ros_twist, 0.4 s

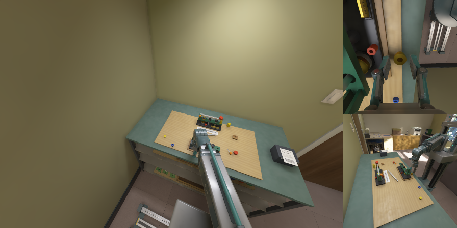R 488 193 46, 0 0 -100, -100 -2 0, 40. Base. Camera 32 201 844, 68 27 -69, 37 -93 0

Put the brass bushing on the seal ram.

twist: {linear: {x: 0.000, y: 0.000, z: -0.006}, angular: {x: 0.00, y: 0.00, z: 0.00}}
gripper: {position: 0.040}
cmd_vel: {linear: {x: 0.000, y: 0.000}, angular: {z: 0.000}}
